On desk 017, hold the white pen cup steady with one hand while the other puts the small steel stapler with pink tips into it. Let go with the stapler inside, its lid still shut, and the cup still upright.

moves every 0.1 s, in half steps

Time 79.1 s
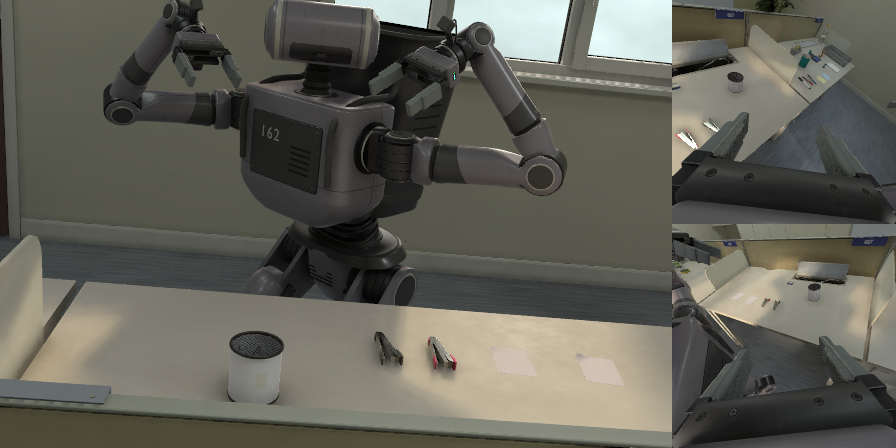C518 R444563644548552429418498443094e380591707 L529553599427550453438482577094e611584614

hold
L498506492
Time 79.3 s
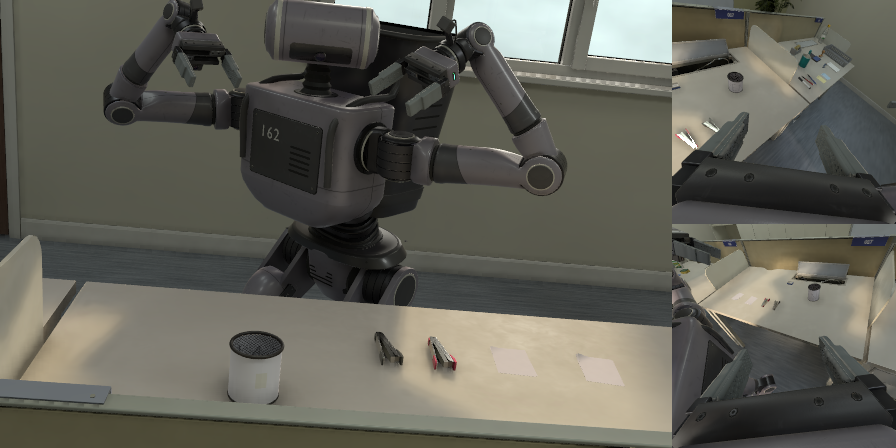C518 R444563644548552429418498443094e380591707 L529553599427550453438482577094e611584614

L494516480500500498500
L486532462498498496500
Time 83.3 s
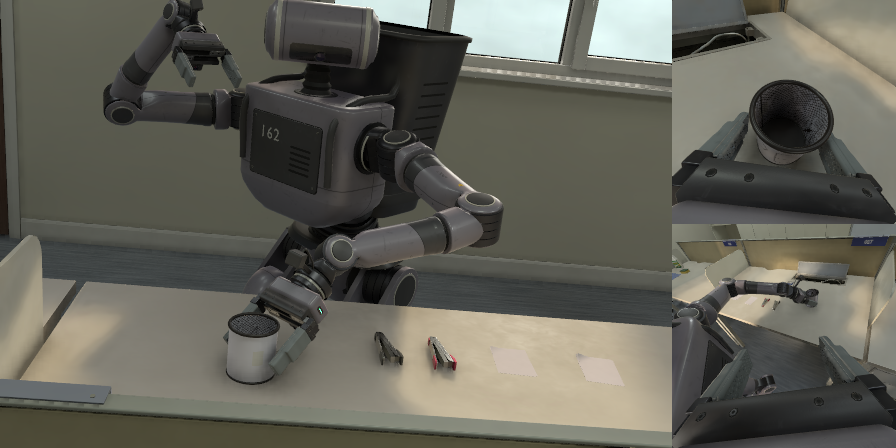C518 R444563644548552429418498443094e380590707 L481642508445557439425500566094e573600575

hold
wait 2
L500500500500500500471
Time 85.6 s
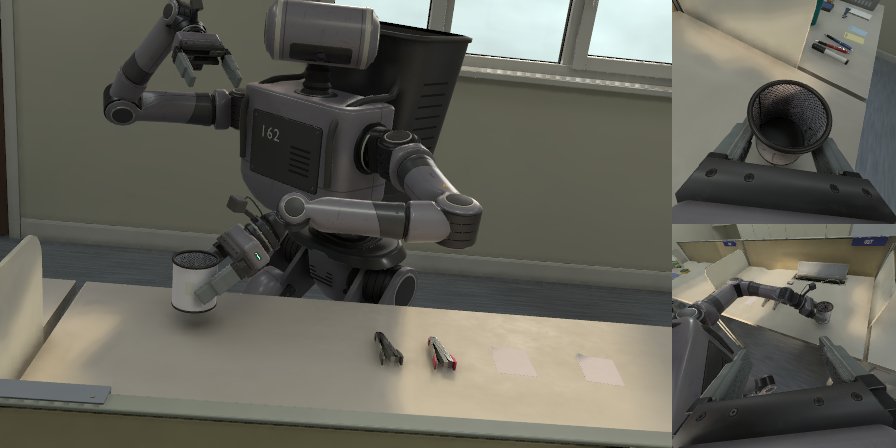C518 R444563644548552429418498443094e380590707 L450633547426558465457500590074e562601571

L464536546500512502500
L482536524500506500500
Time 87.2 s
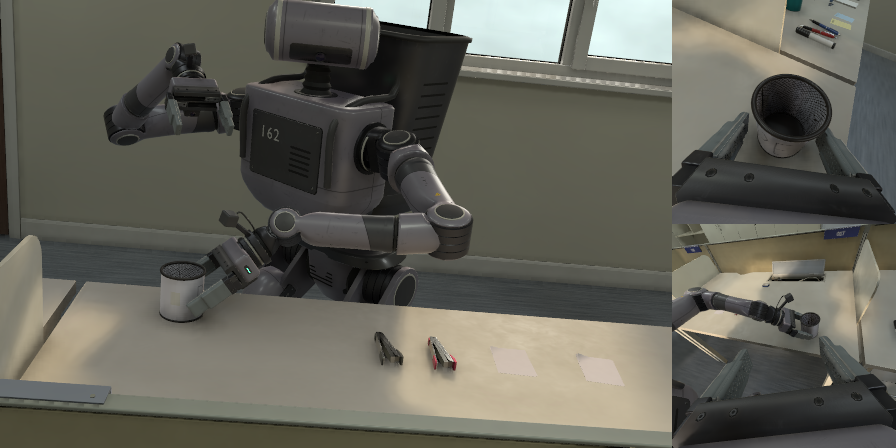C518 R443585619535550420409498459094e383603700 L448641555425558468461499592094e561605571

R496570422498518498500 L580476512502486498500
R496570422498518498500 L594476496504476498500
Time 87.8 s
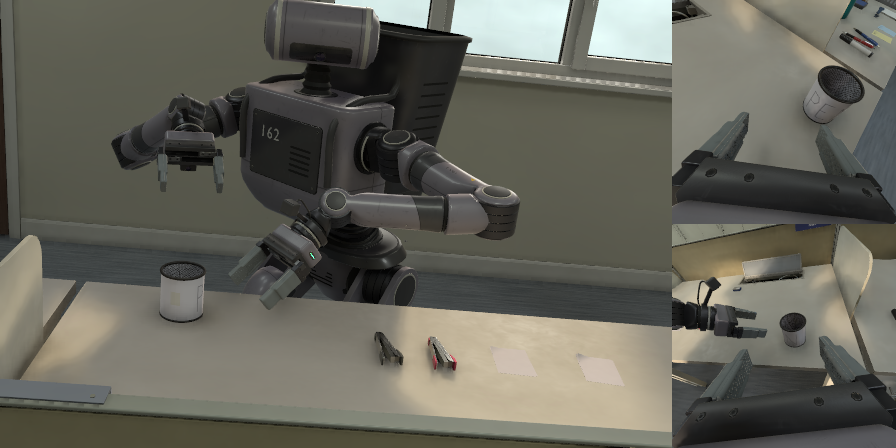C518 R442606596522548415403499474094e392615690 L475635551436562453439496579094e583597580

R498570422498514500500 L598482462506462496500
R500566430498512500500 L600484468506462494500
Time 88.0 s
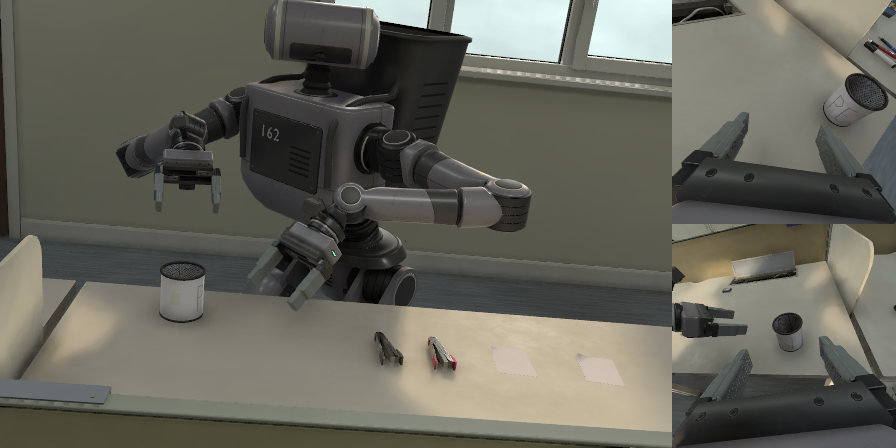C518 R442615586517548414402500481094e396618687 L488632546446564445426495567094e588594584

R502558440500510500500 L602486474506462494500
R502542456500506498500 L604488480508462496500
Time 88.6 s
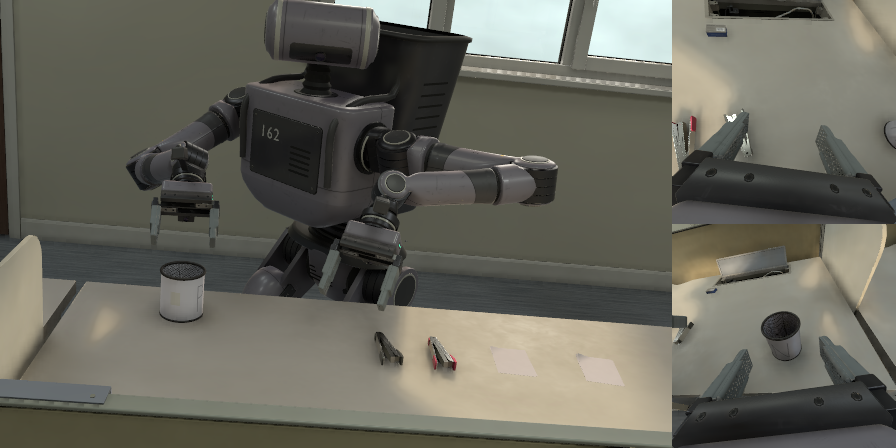C518 R443625575512547412401499486094e402622682 L522629541476571434405496531094e603585599

L614498510508464496500
L614500516508464494500
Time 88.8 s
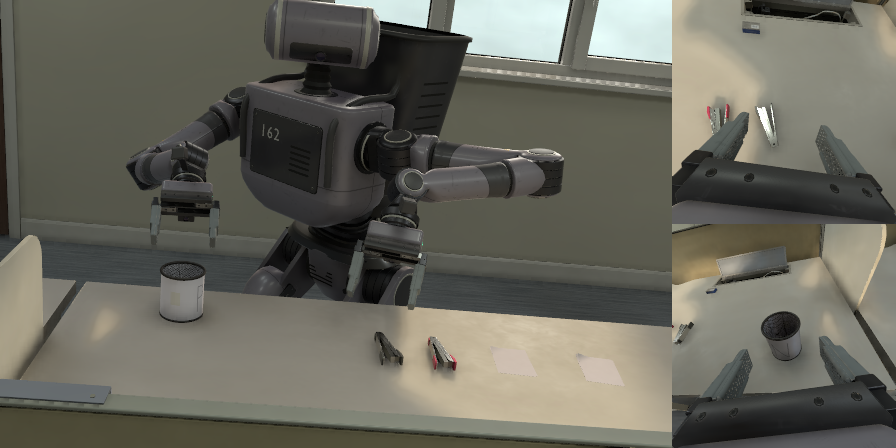C518 R443625575512547412401499486094e402622682 L534628542485573433402496518094e608583607

L612502518506464496500
L594510522506468496500
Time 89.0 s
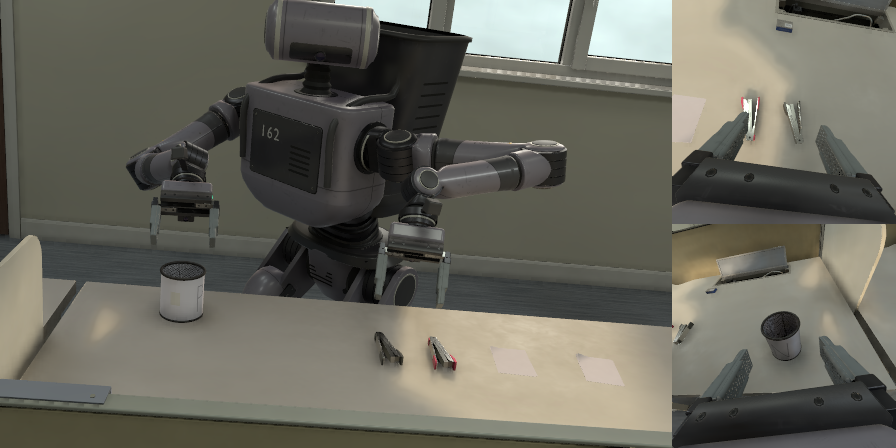C518 R443625575512547412401499486094e402622682 L546629544495574433400498505094e611580615

L574518522506470496500
L544526518504476496500
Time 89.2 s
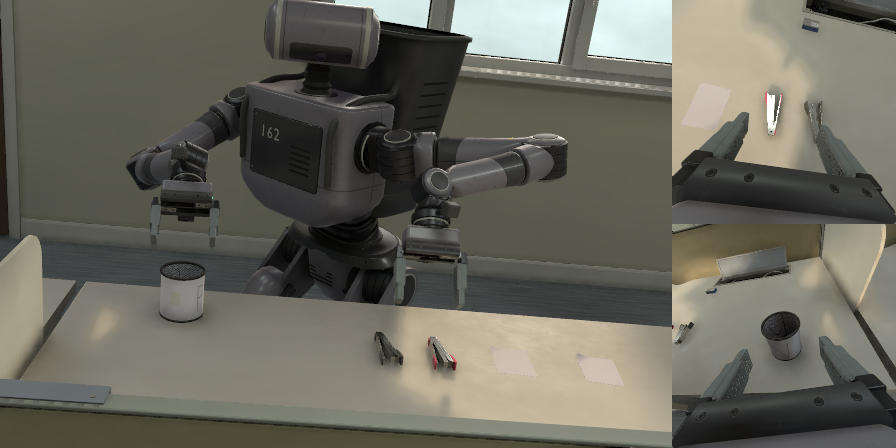C518 R443625575512547412401500486094e402622682 L555630546503576435400499493094e613578620

L516526514504484498500
L500516508
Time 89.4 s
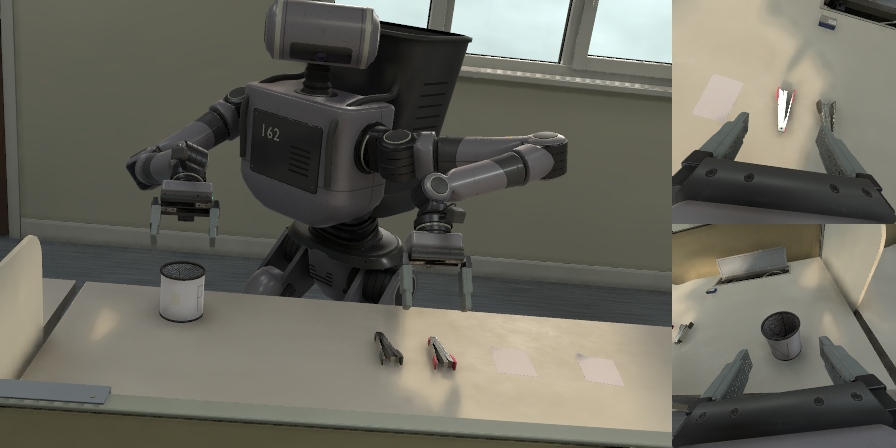C518 R443625575512547412401499486094e402622682 L557633547508576436401500488094e612578620

hold
L500500500
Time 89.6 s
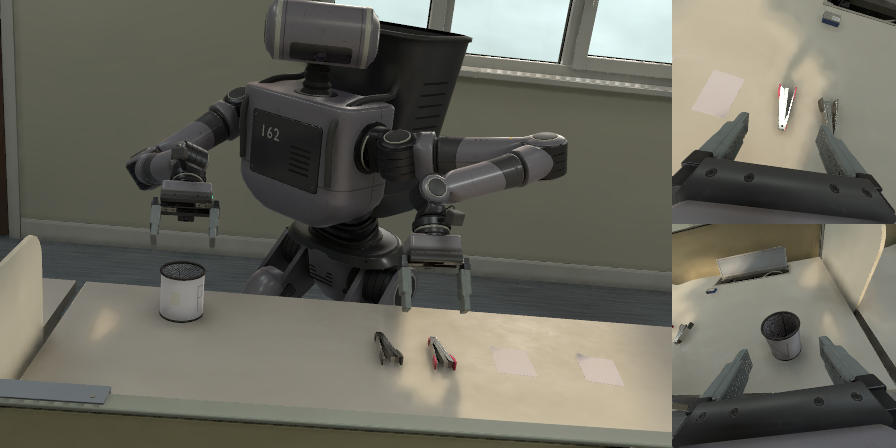C518 R443625575512547412401499486094e402622682 L557634548509577437401500486094e612578619

hold
R500502498 L500502498500500500461
R502510490 L502516490500498498500
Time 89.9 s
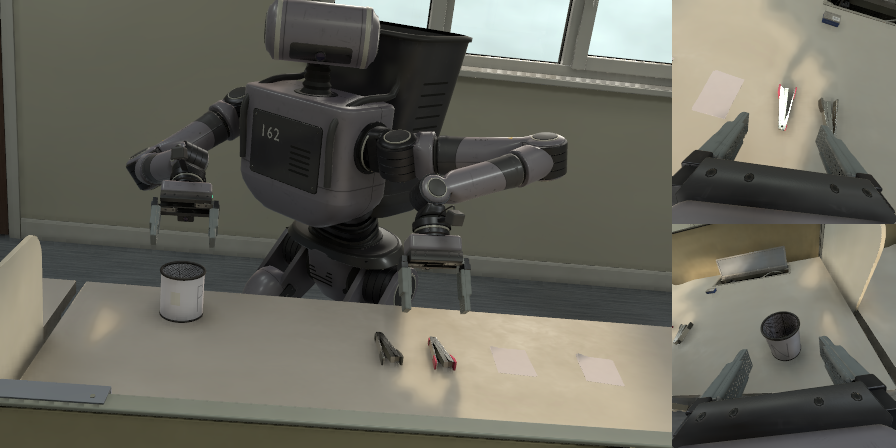C518 R442625575512547412401499486094e402622682 L557634548509577437401500486093e612578619

R506524482 L502532482498496498500e494514476
R508540470502500498500 L502546474498494500500
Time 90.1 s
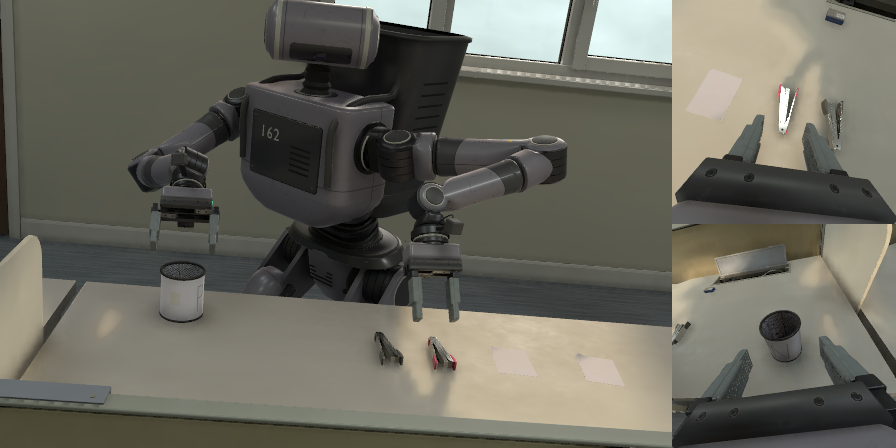C518 R443628573512547413401500486094e403623681 L557639545510576436401501484055e611579616

R510550460 L502552472
R512554452 L502546478500498500500
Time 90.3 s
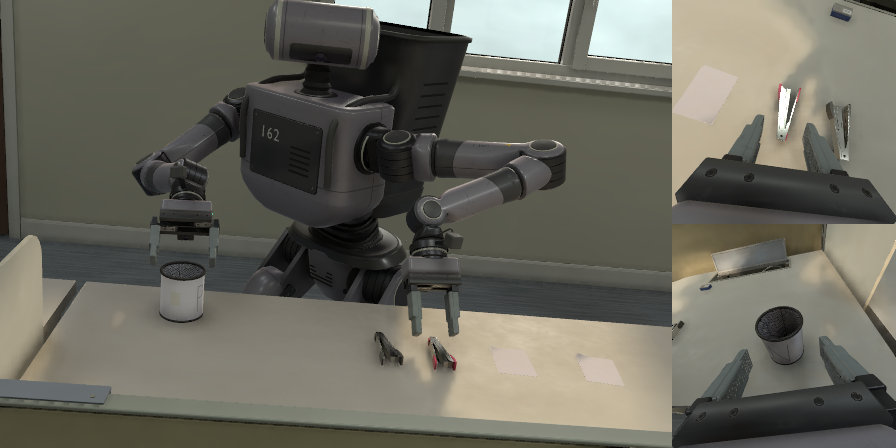C518 R444634568513547413401501486094e406624679 L557644542511576436401500483055e610581613

R514554450 L502534486
R512544450 L502518494
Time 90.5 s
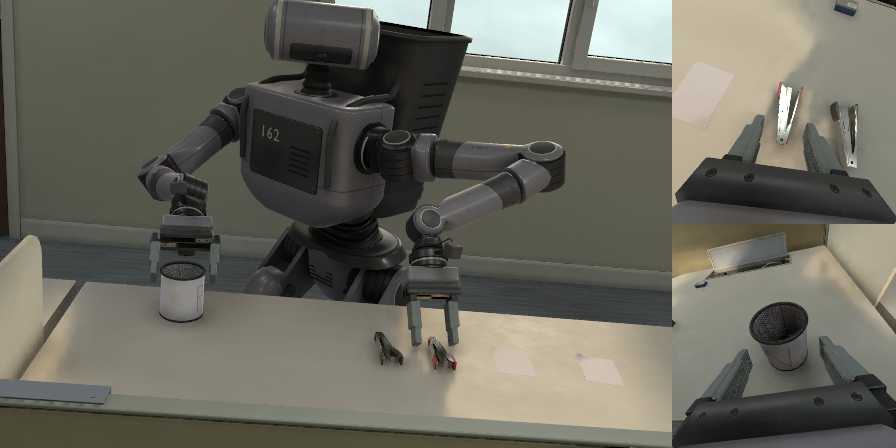C518 R446639562513547413401501486094e411625676 L557647541511576436402500483054e609581611

R510534452
R506520460
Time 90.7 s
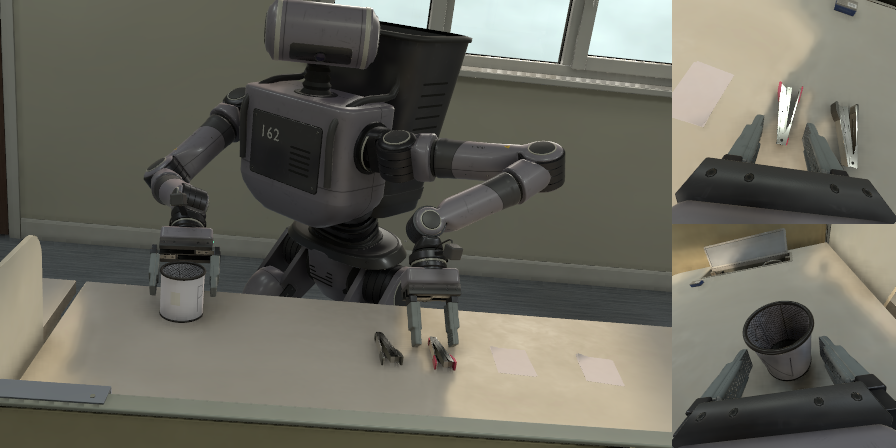C518 R446643557513547413401500486094e415625673 L557647541511576436401500483055e609581611

R504514472
R502506486
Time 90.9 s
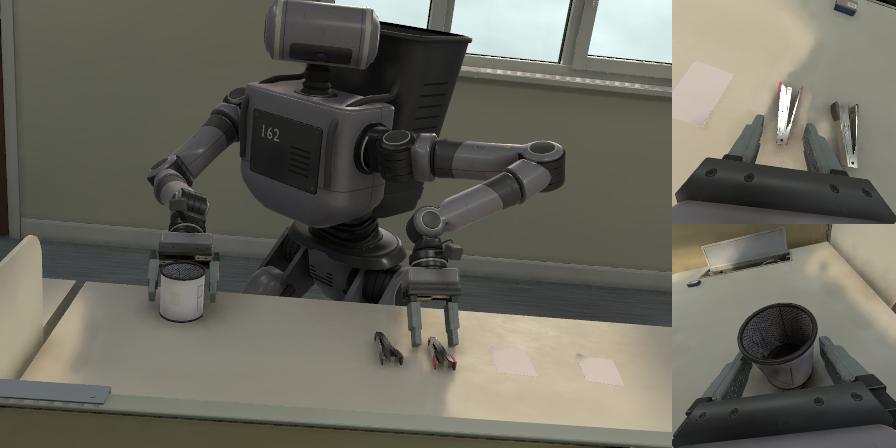C518 R447644555513547413401500486094e417624671 L557647541511576436401500483055e609581611

hold
hold
hold
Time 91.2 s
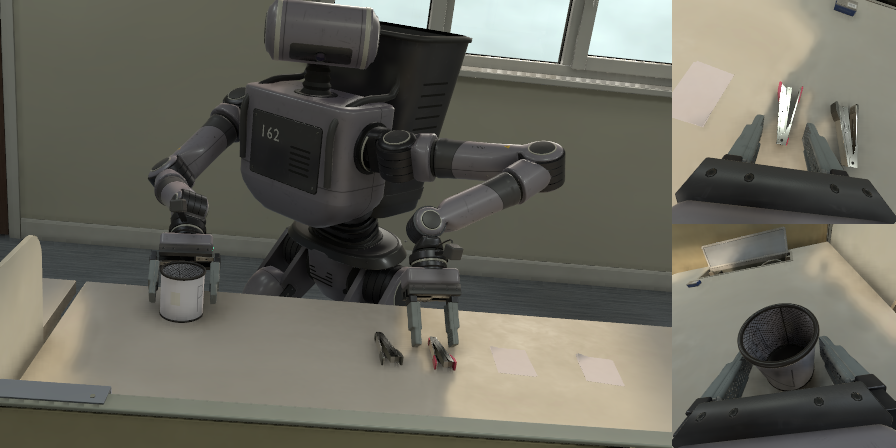C518 R447644555513547413401500486094e418624670 L557647541511576436401500483055e609581611

R500500500500500500471 L500502500502498498460
L500502500502498498460
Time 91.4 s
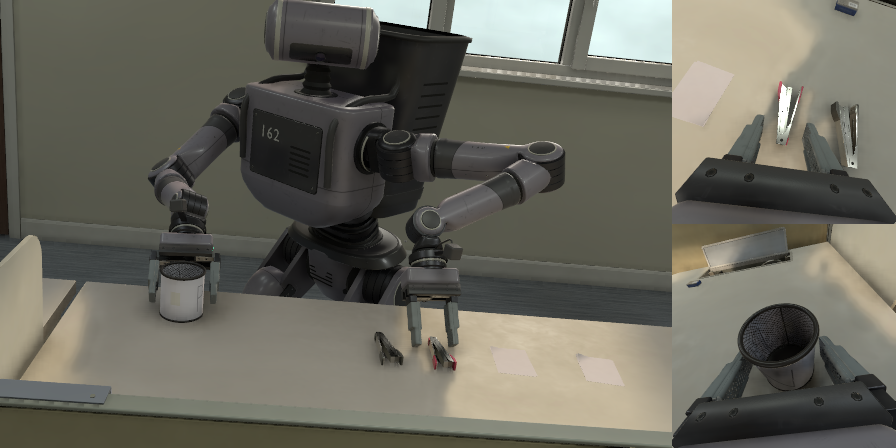C518 R447643555513547413401500486094e418624671 L557647541511576436402500482055e609581610

L502502500500500500460
hold
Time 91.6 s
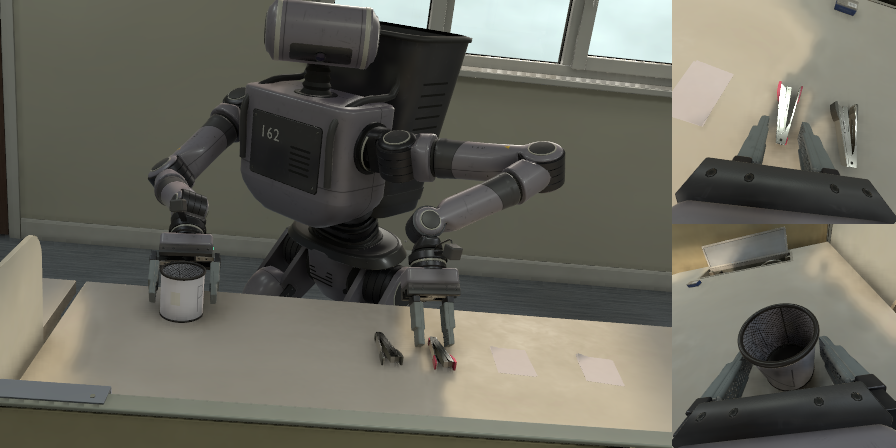C518 R447643555513547413401500486094e418624671 L557647541511576436402500482042e609581610

L502502500500500498466
L502502500
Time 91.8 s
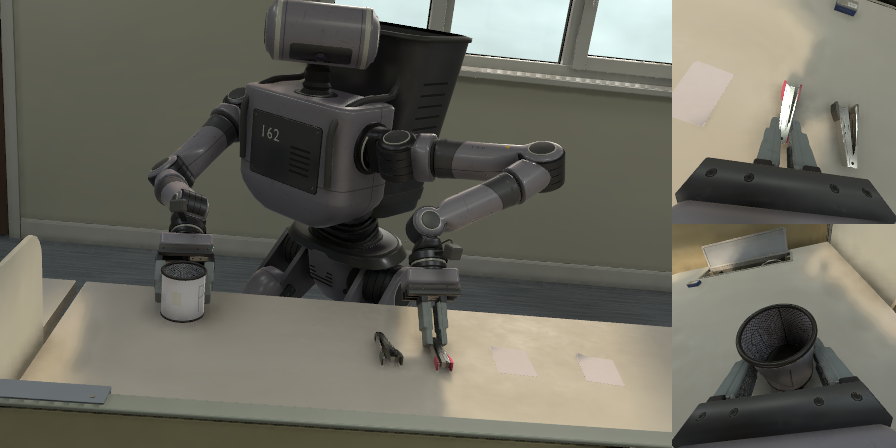C518 R447644555513547413401500486073e418624671 L557647541512576436402500482015e609581610

hold
hold
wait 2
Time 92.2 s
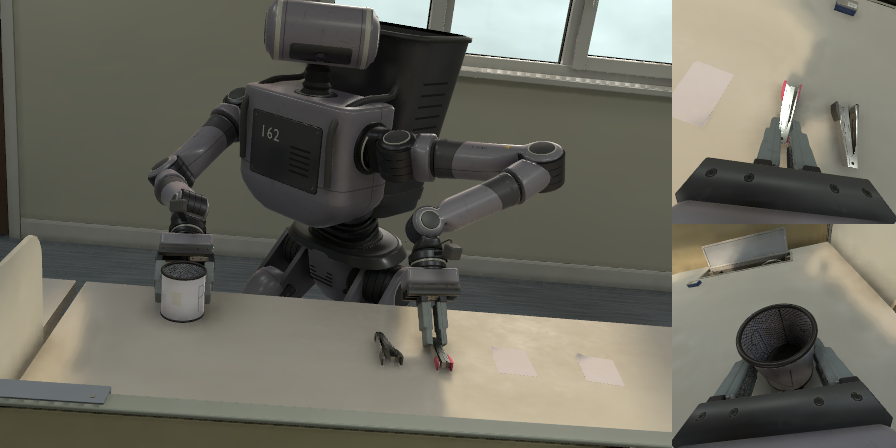C518 R447644555513547413401500486073e418624671 L557647541512576436402500483015e609581610

L502486500502498500500
L500466500504498502500
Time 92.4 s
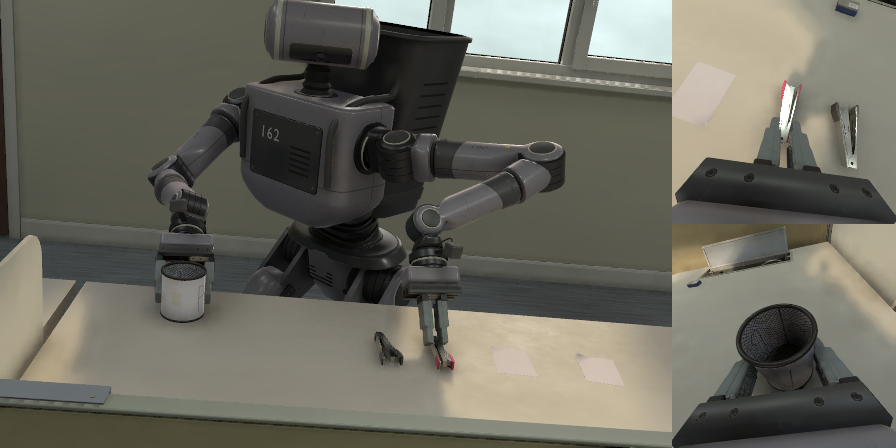C518 R447644555513547413401500486073e418624671 L558645541512577437402500482015e609581611

L492440498506496504500
L482426500510494506500
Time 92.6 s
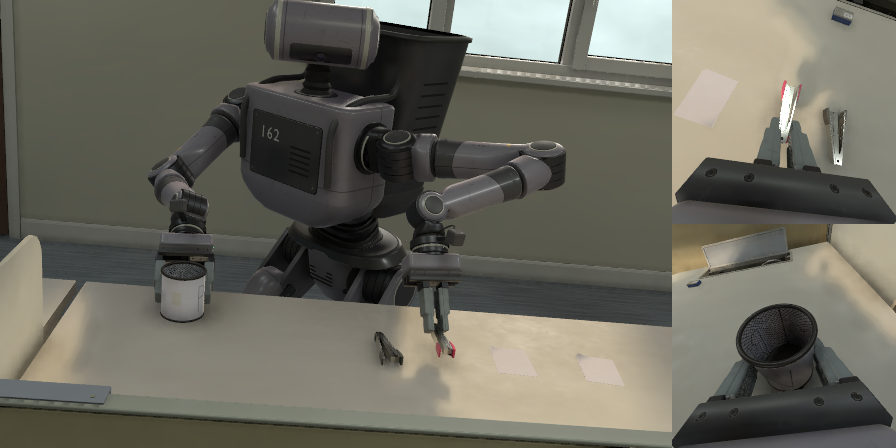C518 R447644555513547413401500486073e418624671 L556638541512579439402499480015e610581612

L456432504516490510500
L428446506522486514500
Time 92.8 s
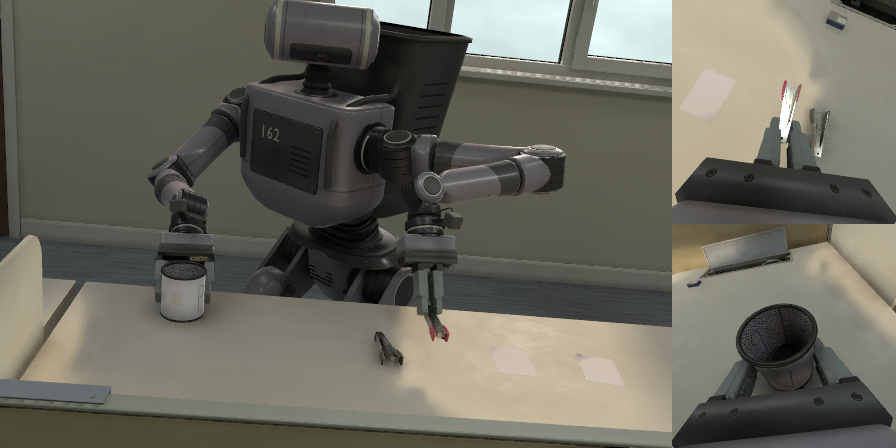C518 R447643555513547413401500486073e418624671 L551631542510583445403496476015e609582609

L410462506526484516500
L400472508528484516500
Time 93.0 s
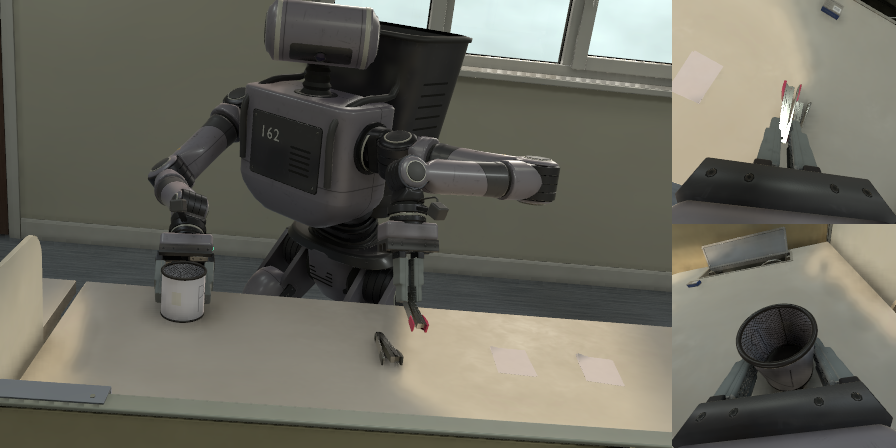C518 R447644555513547413401500486073e418624671 L541628543508589455405493470015e603585599

L398478508528484516500
L396476508526482518500
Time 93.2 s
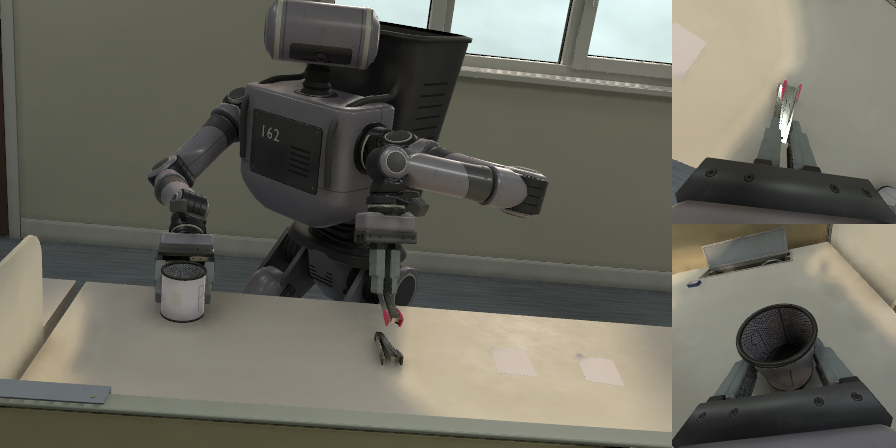C518 R447644555513547413401500486073e418624671 L530625544504594465407491464015e595589589

L398476510526482518500
L396476510528484518500e410512434
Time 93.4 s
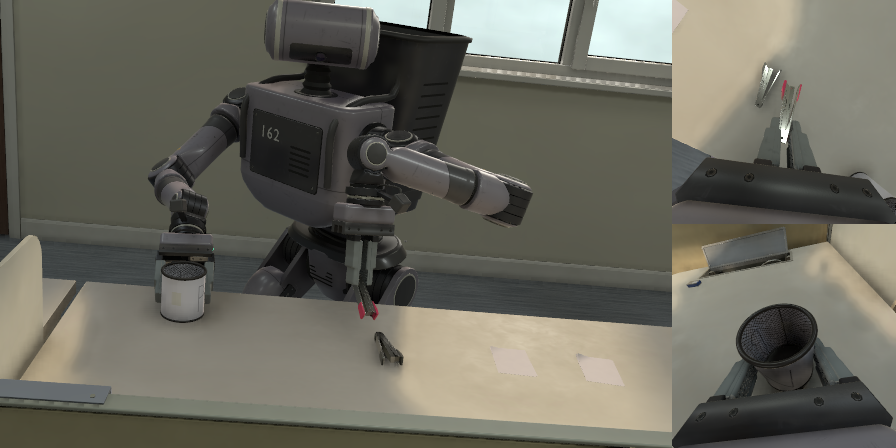C518 R447644555513547413401500486073e418624671 L519623545500597475411489457015e586592581

L396476510528484516500
L394474510526484516500
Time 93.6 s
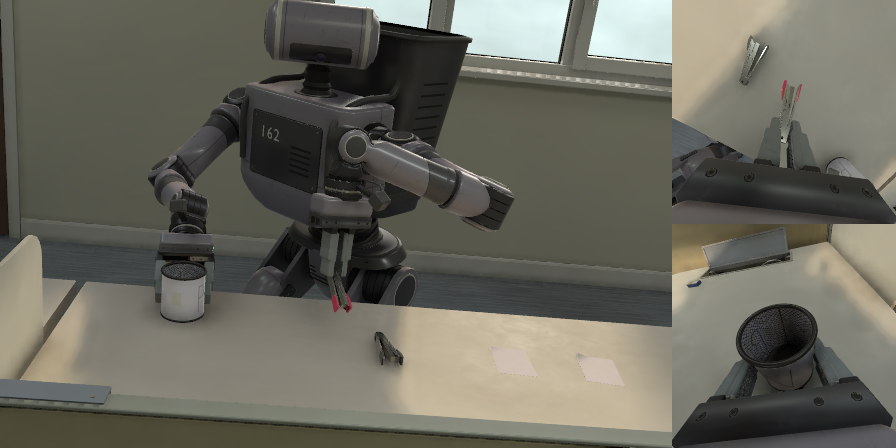C518 R447644555513547413401500486073e418624671 L507620546495599486414489450015e576592576

L394476510526484518500
L394474508526482518500e414492470
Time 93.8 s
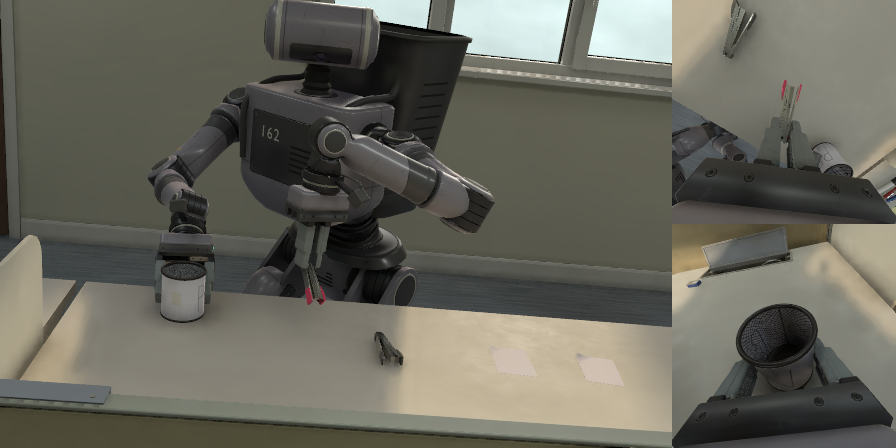C518 R447644555513547413401500486073e418624671 L499618547491599493417489446015e566593571

L392472508526482518500e418482476
L394472508526484518500e420484484
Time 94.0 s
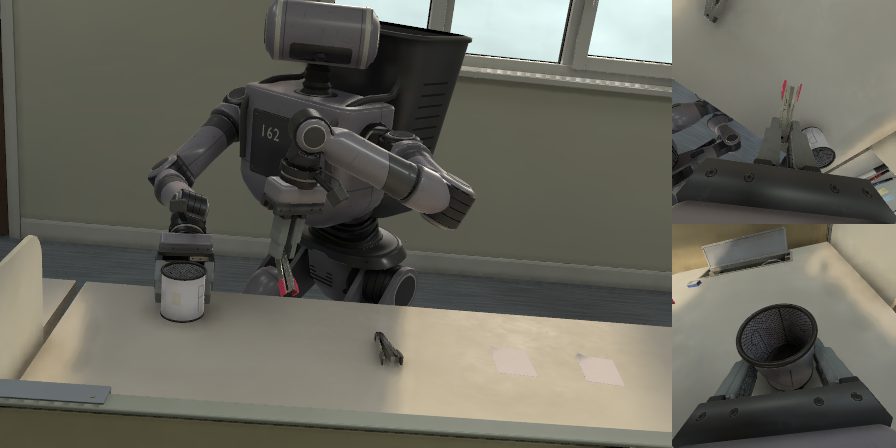C518 R447643555513547413401500486073e418624671 L484614549483598505422490438015e557591569

Re500496500 L390472510528484518500e416490488
L392474510526484518500
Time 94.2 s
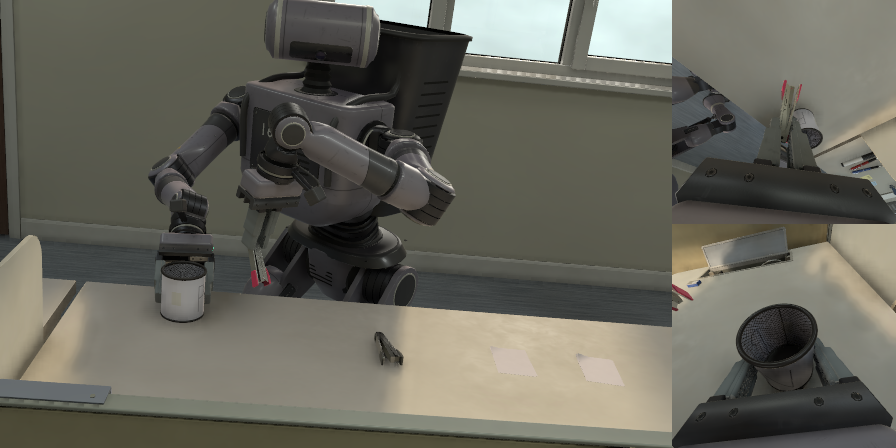C518 R447644555513547413401500486073e418623671 L473611550477596515427493433015e547590568

L392472510526482518500
L394474510526482518500
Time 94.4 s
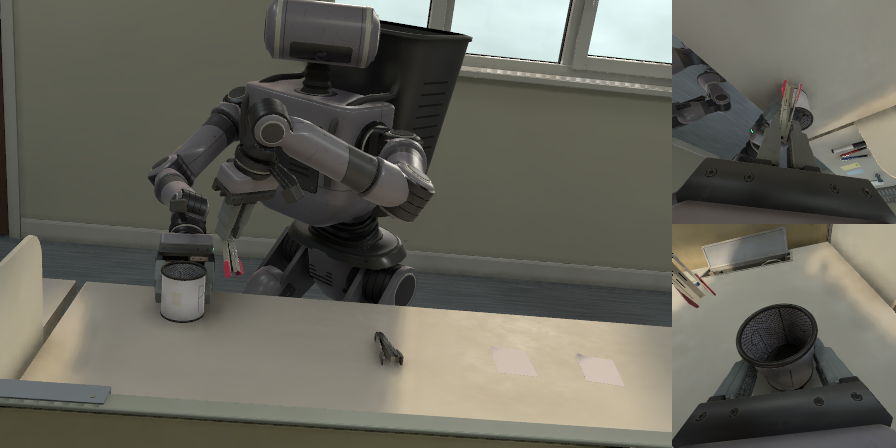C518 R447644555513547413401500486073e418623671 L461608551469592523432495427015e538589568

L404486514524484518500
L418498518522486516500
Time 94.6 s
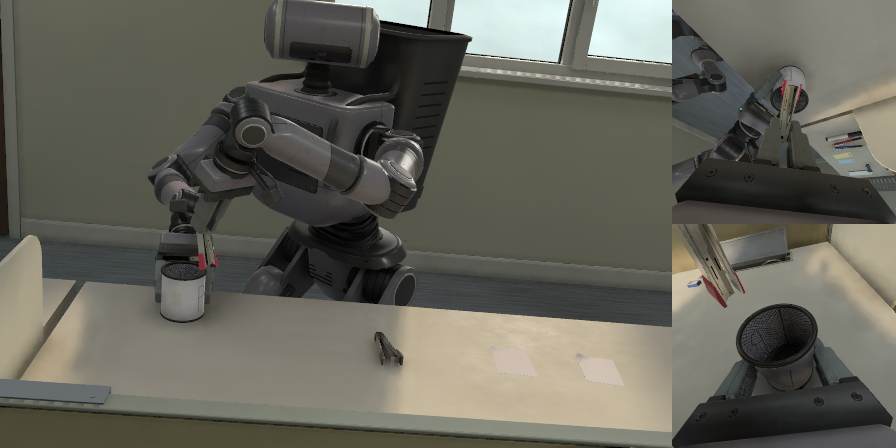C518 R447644555513547413401500486073e418623671 L454607552464589528435497424015e530588569

L444510520516490512500
L466516518510494508500
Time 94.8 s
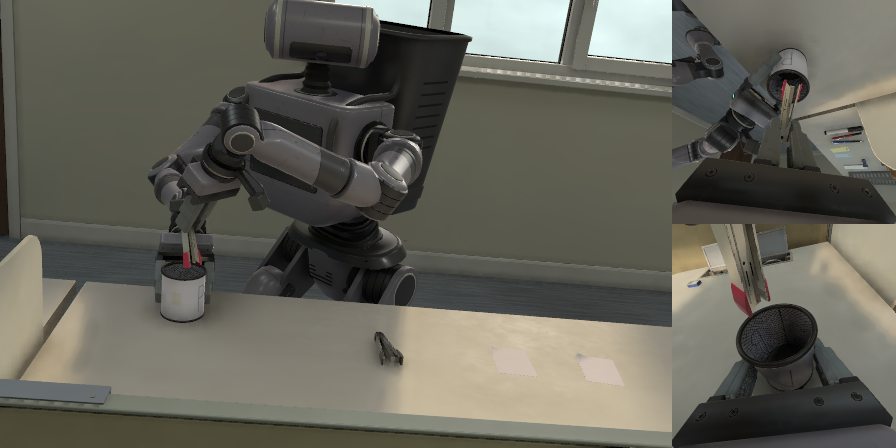C518 R447644555513547413401500486073e418623671 L446608555458585532438500421015e526590570

L486512510506496504500
hold
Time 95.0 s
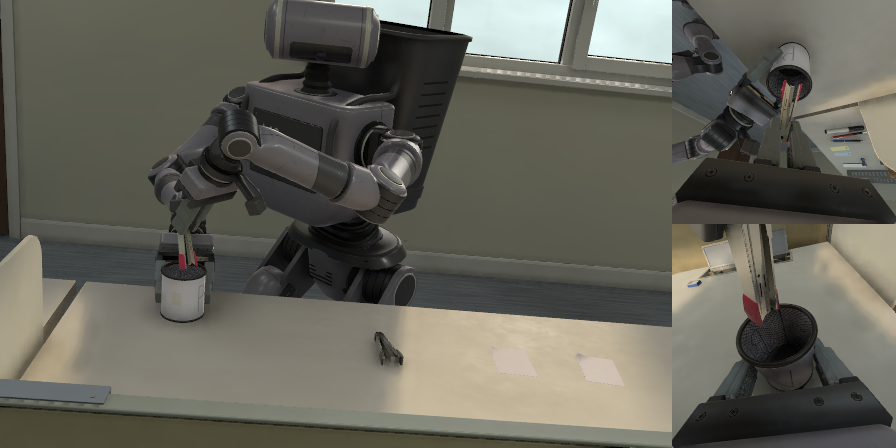C518 R447644555513547413401500486073e418623671 L445609556457584533440501420015e526591570

L500500502
hold
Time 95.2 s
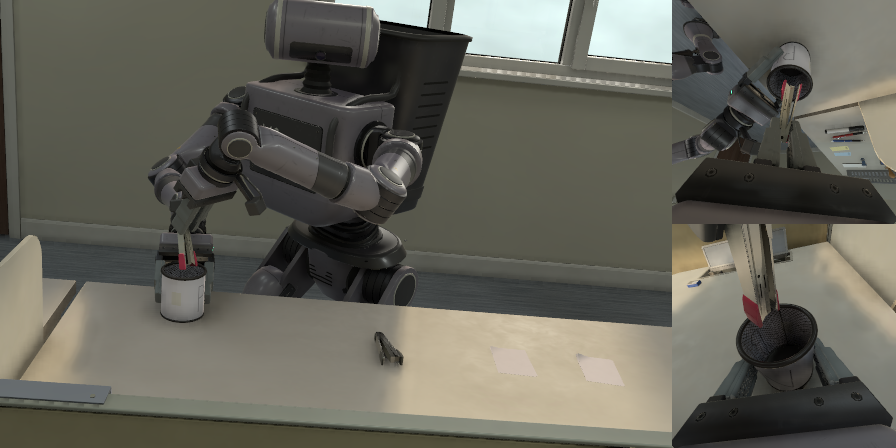C518 R447644555513547413401500486073e418623671 L445609556457584534440501420015e526591570

L500502500
L496512502498502500500
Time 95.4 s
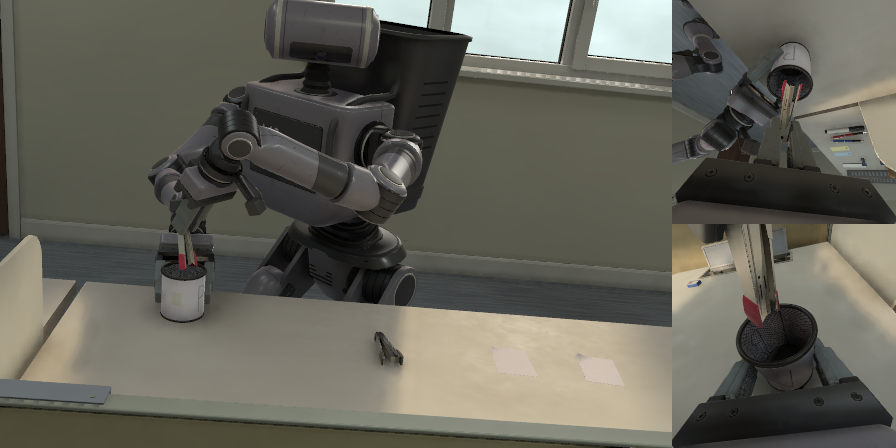C518 R447644555513547413401500486073e418623671 L445609556457584533440501420015e526591570

L494528506
L494546506
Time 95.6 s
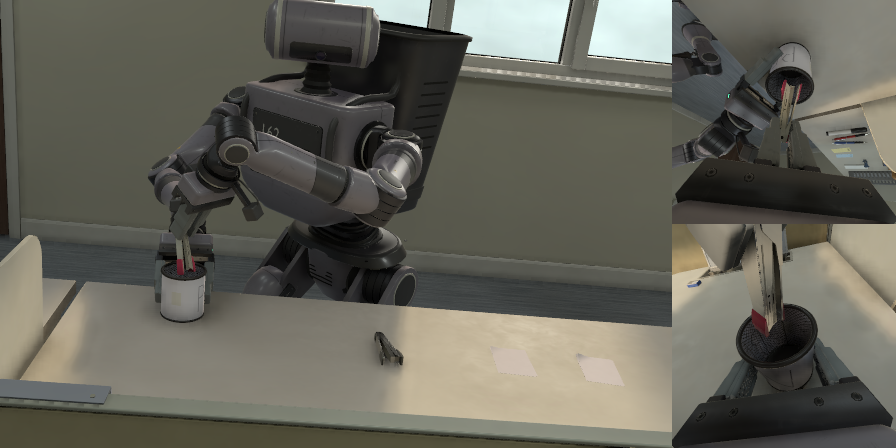C518 R447644555513547413401500486073e418623671 L444613557457584533439500421015e526593570

L498560502500502502500
L500560500
